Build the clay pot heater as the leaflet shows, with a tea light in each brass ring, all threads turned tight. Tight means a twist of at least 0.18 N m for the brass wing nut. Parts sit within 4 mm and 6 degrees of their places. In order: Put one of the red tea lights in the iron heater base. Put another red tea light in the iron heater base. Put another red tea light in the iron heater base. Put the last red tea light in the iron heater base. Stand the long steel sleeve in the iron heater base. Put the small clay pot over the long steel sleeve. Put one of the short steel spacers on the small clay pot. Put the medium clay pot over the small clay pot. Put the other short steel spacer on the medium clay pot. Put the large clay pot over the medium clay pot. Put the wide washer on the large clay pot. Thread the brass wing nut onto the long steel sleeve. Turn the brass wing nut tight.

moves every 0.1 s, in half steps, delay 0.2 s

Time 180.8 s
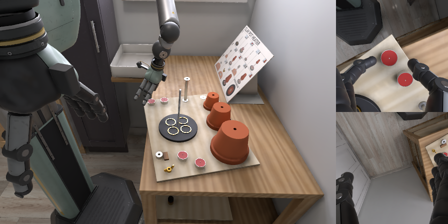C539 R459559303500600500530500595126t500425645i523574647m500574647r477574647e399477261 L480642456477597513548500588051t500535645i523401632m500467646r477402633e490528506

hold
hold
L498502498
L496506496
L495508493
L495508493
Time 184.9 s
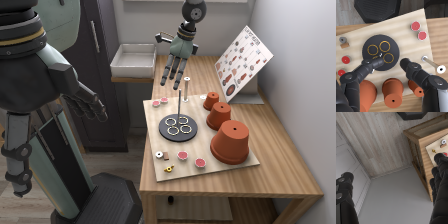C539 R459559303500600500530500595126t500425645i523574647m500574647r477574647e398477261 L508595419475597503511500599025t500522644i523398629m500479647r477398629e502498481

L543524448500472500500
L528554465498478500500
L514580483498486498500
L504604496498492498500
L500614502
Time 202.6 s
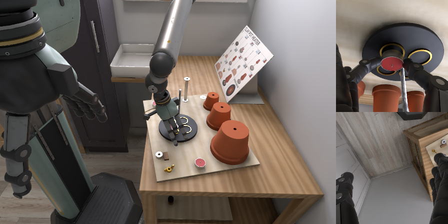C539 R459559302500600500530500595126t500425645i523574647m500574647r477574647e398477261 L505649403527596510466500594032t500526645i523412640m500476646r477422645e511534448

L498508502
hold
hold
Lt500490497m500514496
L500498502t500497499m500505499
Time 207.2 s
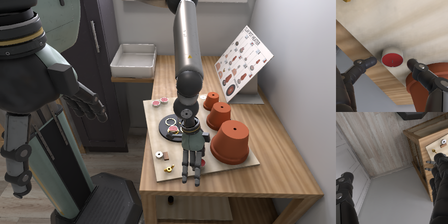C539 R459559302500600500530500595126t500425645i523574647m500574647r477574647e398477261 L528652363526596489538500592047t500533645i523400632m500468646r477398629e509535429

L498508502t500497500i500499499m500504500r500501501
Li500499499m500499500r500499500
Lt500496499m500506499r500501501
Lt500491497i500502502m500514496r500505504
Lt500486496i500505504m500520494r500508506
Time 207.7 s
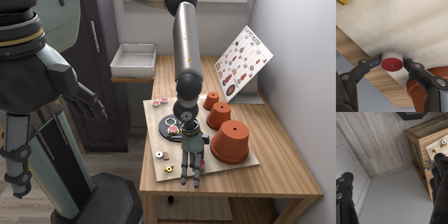C539 R459559302500600500530500595126t500425645i523574647m500574647r477574647e398477261 L528654363526596489538500592036t500528645i523399631m500474646r477397629e508537429

L500496504498502500500t500489497i500508506m500515495r500507506
L497480506498506500500t500493499i500508506m500510498r500505503
L495458512500510500500t500495499m500508498r500502502
L489436525500516500500
L482420540500522500500r500505503e515432552
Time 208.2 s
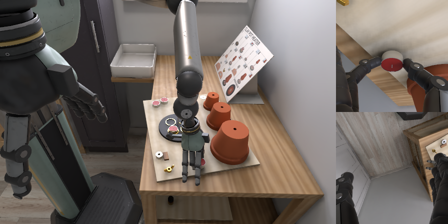C539 R459559302500600500530500595126t500425645i523574647m500574647r477574647e398477261 L527649363526596487542501591033t500526645i523411640m500476646r477410639e509533432

L477408554500526500500t500494498i500498499m500509497r500504502e511422567
L472400564500528500500t500492498m500511497r500504502e506420585
L469400569500530500500t500491498i500499499m500513496r500504502e497420590
L467404571500530500500t500490497m500515495r500505503
L467402573502530500500t500489497i500501500m500517495r500505503
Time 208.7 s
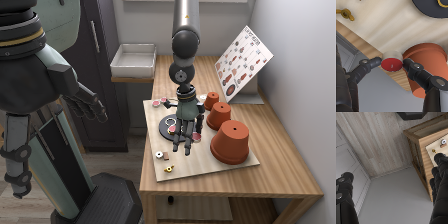C539 R459559302500600500530500595126t500425645i523574647m500574647r477574647e398478261 L521625377523595481563500578032t500526645i523411640m500476646r477414641e511513452

L466404575502530502500t500487496i500503502m500519493r500504502
L464410579500532502500i500505503m500519494
L462416583500534502500e451454614
L459430586500536500500i500502501r500502500e444480617
R498498502500500500500 L461454585500536500500e442514615
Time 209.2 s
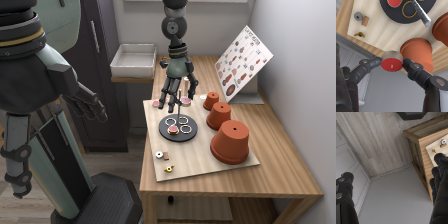C539 R459559302500600500530500595126t500425645i523574647m500574647r477574647e398478261 L512600397517595475583500556031t500526645i523415642m500476646r477420644e502497482

R498500502 L464488577500536502500i500501500r500502501e446534597
L472520562500532500500e459548572
L482560544502526500500i500502501e480562544
L489592529502522500500i500504502e498562516
L493610513e512552497
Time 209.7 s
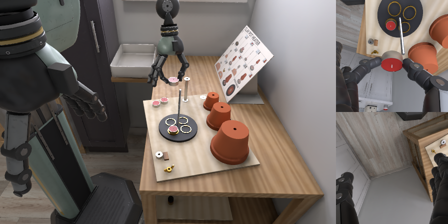C539 R459559303500600500530500595126t500425645i523574647m500574647r477574647e398478261 L504601415509595471596500528031t500526645i523417643m500476646r477422645e489507505

L496616504500504500500e520556484
L496620500e520572482
L498612500e516570481
L498594500e507566489
L498572500e503554490
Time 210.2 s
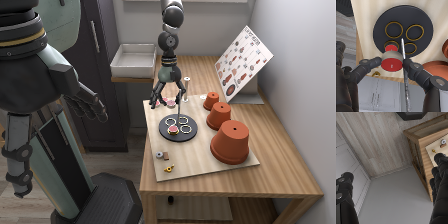C539 R459559303500600500530500595126t500425645i523574647m500574647r477574647e398477261 L503632417506596472597500522031t500526645i523421645m500476646r477422645e494524502

L498546500
L498524502t500490497i500501500m500516495
L498510500t500491498m500514496
Lt500495499i500502500m500508498
Li500500499r500499499
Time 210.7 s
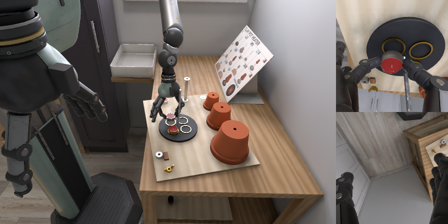C539 R459559303500600500530500595126t500425645i523574647m500574647r477574647e398478261 L503644417507596471597500523032t500526645i523422645m500476646r477422645e494532500

Li500499499r500498499
Li500498499
hold
L498496500
hold
L498498500
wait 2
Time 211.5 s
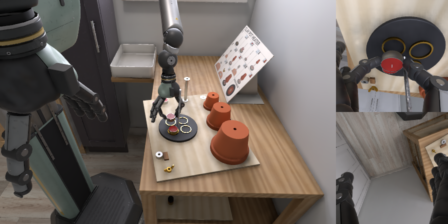C539 R459559303500600500530500595126t500425645i523574647m500574647r477574647e398478261 L503644417507596471597500523033t500526645i523421644m500476646r477421644e494532500

L500510504
L499522508
L497524506
L500518504
L500514502
L498512500
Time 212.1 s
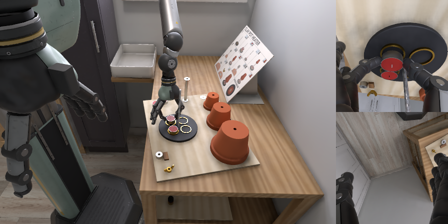C539 R459559303500600500530500595126t500425645i523574647m500574647r477574647e398478261 L503649418506596471597500523033t500526645i523421644m500476646r477421644e494535499

L498506500
hold
hold
Lt500497499m500504499
Lt500499500m500501500
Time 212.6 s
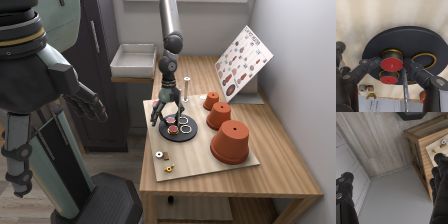C539 R459559303500600500530500595126t500425645i523574647m500574647r477574647e398478261 L503651418506596471597500523033t500526645i523421644m500476646r477421644e494536499

L498496502t500501500m500499500
Lt500501500
L498498500t500502500m500499500
L498498500i500498499r500498499
L498486500t500505500i500497499m500495500r500497499
L498474502t500506500i500487493m500494500r500487493
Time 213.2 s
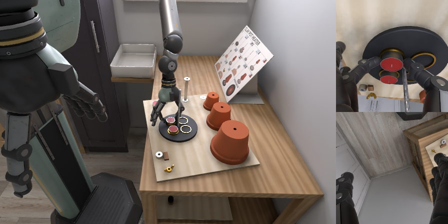C539 R459559303500600500530500595126t500425645i523574647m500574647r477574647e398478261 L503650418507596471597500523036t500528645i523421644m500474647r477421644e494535499

L498466502i500484491r500486492
L498466500t500504500i500484490m500497500r500484489
L498478500i500489492r500489491
Li500493494m500499500r500492493
Lr500496496
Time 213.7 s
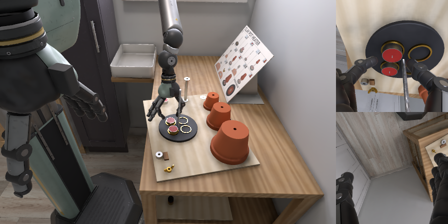C539 R459559303500600500530500595126t500425645i523574647m500574647r477574647e398478261 L503643418507596471597500523048t500534645i523404634m500468647r477404635e493532501

Li500497497r500497498
L498496504500502500500m500499500
L496484516500512500500r500496496
L493474533502526500500r500497497
L486472565504542498500e468468543
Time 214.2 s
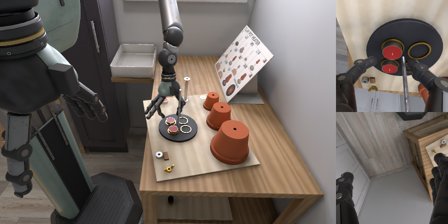C539 R459559303500600500530500595126t500425645i523574647m500574647r477574647e398478261 L503643419506596471598500521049t500534645i523398629m500467647r477400632e492531503

L479480592506554499500e448478559
L475492614506562499500e433492564
L472506620506564501500e436494556
L477520606506558499500e452500537
L482534585506550497500e472508519
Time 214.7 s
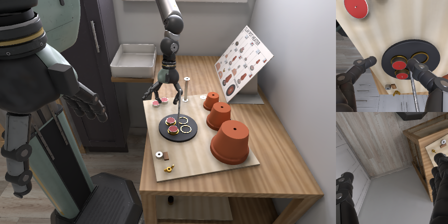C539 R459559303500600500530500595126t500425645i523574647m500574647r477574647e398477261 L498638441495597476597499475050t500535645i523398629m500467647r477398629e477527518

L487540555504536498500e489512507
L491536529502524498500
L495520510
hold
hold
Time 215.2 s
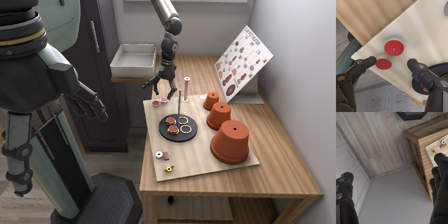C539 R459559303500600500530500595126t500425645i523574647m500574647r477574647e398477261 L494647458488598482582499443050t500535645i523398629m500467647r477398629e473529520

hold
hold
L500500498
L502502500
L504504502
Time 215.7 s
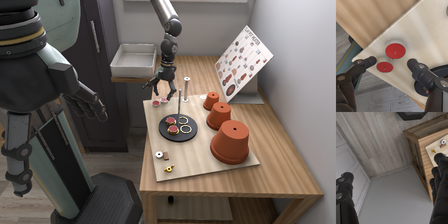C539 R459559303500600500530500595126t500425645i523574647m500574647r477574647e398477261 L494647458489598482583499444050t500535645i523398629m500467647r477398629e474529520

L504506502500502500500
L504508502
L504508502502500500500
L502508502
L500508502
